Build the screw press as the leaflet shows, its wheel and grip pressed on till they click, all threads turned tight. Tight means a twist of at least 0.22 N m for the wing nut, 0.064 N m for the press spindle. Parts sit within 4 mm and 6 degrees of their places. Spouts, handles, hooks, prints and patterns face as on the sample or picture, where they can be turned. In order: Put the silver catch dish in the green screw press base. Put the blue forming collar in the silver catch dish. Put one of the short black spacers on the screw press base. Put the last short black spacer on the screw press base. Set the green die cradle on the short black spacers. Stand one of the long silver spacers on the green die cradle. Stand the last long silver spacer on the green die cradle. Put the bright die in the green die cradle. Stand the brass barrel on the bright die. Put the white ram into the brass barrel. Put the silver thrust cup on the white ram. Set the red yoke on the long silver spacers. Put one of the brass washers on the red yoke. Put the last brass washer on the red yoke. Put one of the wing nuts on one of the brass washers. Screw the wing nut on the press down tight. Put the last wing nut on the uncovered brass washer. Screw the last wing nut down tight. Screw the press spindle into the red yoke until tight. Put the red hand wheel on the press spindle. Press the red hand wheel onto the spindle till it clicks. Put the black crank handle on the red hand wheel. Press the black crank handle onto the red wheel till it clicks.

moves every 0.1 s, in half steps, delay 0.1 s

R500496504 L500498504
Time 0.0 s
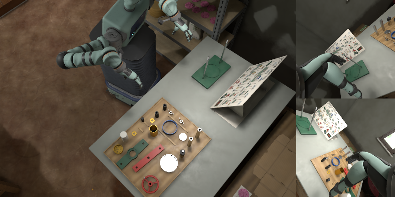C563 R462782413500600500586500448080t513490603i518589604m503590605e375764439 L529777480500600500414500551080t513510603i518411604m503410605e538733562

B501498497
B504491488
R498498500 L498496500 B509482476
B513473465
B517465454
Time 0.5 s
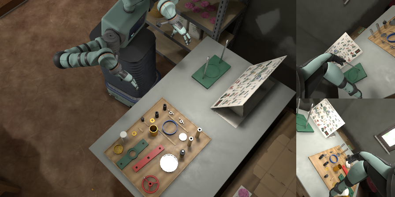C563 R453782405500600500582500443080t513490603i518589604m503590605e367764435 L524776468500600500418500557080t513510603i518411604m503410605e538734547

B520458445
B522452437
B523448431
B524444426
B525442424
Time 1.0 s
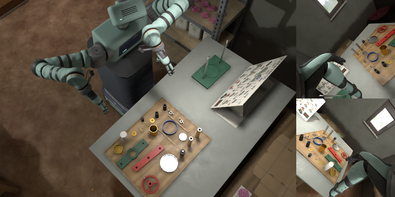C563 R411782375500600500565500424080t513490603i518589604m503590605e335764427 L495777418500600500434500575080t513510603i518411604m503410605e529733493

B525442424
B525443425
B524445428
B522449433
B520454440
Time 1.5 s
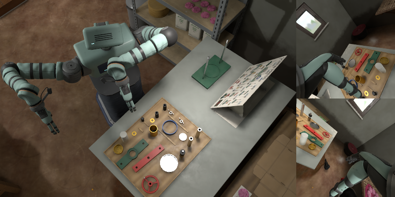C563 R361783356500600500544500410080t513490603i518589604m503590605e305764426 L453777377500600501456500590080t513510603i518411604m503410605e508733446

B518461449
B515469458
B511477469
B507486481
B503494492
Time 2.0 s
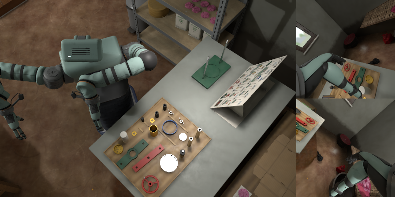C563 R327783351500600500529500404080t513490603i518589604m503590605e281764430 L422777357500600500471500596080t513510603i518411604m503410605e485733413

hold
hold
hold
hold
hold
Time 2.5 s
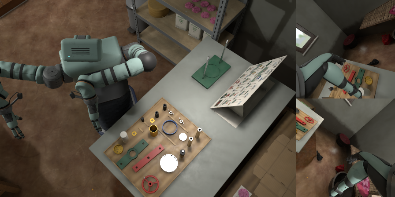C563 R326782352500600500528500404080t513490603i518589604m503590605e279764430 L421776357500600500472500596080t513510603i518411604m503410605e483733411

hold
hold
hold
hold
hold
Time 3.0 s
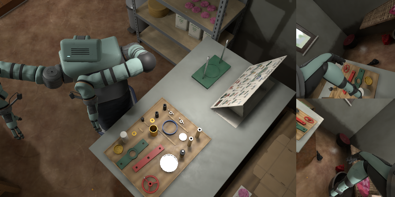C563 R326782352500600500528500404080t513490603i518589604m503590605e279764430 L421776357500600500472500596080t513510603i518411604m503410605e483733411

Lt500503499i500496498m500498499
Lt500510495i500489494m500493496
Lt498515491i500484490m500487492
Lt500517488i500482488m500486491
Lt500512490i500486490m500486490
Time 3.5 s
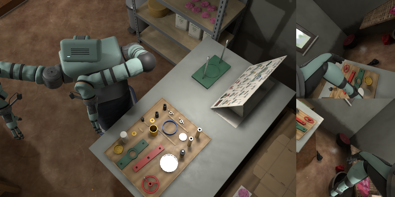C563 R326782352500600500528500404080t513490603i518589604m503590605e279764430 L421777357500600500472500596080t512524596i518399599m503400599e483733411

Li500490492m500490492
Li500493494
Lt500502498i500495495
Li500496495
Li500497496
Li501497496
Li501497496
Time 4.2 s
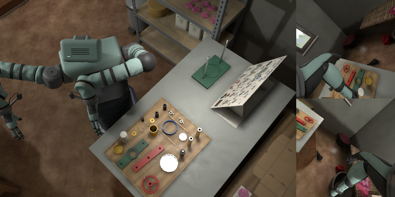C563 R326782352500600500528500404080t513490603i518589604m503590605e279764430 L421777357500600500472500596080t512531589i518391593m503390591e483733411

Li501497496
Li500497496
Li500497496
Li500497496
Li500497496
Li500498496
hold
Li500499497
Li500501500
R504498504500498500500 L506498503t500496504i500507505m500504504
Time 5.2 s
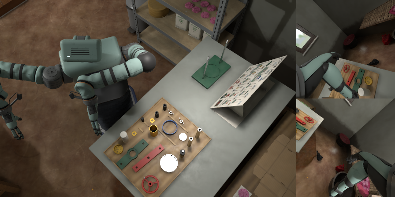C563 R326782352500600500528500404080t513490603i518589604m503590605e279764430 L421777357500600500472500596080t512531589i518388589m503390591e483733411

R507504507500494500500 L516498499m500505504
R511512509502488498500 L535504495t500496504i500506504m500505504
R521522514502478498500 L559514487t500497502
R529532519504470498500 L578524483500498500500i500500501m500501500
R532538523504466496500 L590530480500496500500t500492505i500507504m500504502
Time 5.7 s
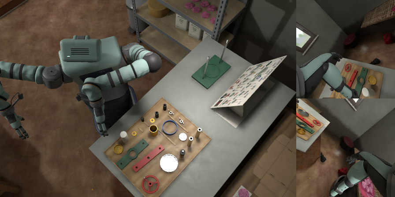C563 R330788354501600502543502410080t513490603i518589604m503590605e279766431 L433780354500600500471500596080t512527593i518395594m503395595e493738412

R532540523505464494500 L594536478500496500500t500499501i500500501m500500501
R532540523504464496500 L592538478500494500500t500491505i500508504m500504502
R532540525506464497500 L592540476500492500500t500503498i500497498m500499500
R532542523506464497500 L591544474500490498500
R534542523506464497500e496512476 L591546472500488498500m500498499
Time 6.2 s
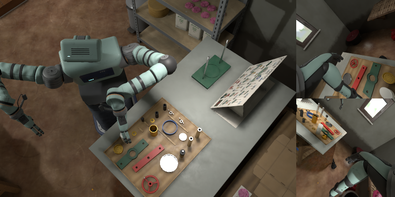C563 R339800360503600508571503430080t513490603i518589604m503590605e278768430 L458792346500600501465499594080t512523596i518398596m503397596e509749415

R534542523504462496500 L587546469498486500500
R534540523504462496500 L587548469498484500500
R532540523506464497500 L587550469500482500500
R532542523506464497500 L583552469500480500500
R532542523504464496500 L581554469498480498500
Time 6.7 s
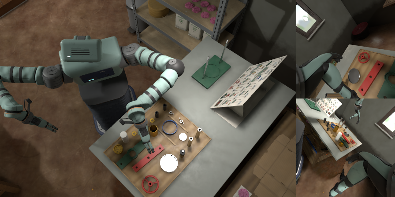C563 R348813366502599514591504460080t513490603i518589604m503590605e278770423 L482806337499600501451499587080t512526594i518396595m503396596e517759417

R534542523505464494500 L579558469498478498500
R534542523505464494500 L575562468498476500500
R532542523504464496500 L567568470498474500500
R532540523506462497500 L557576471498472500500
R534540523506462497500 L545584472500472498500
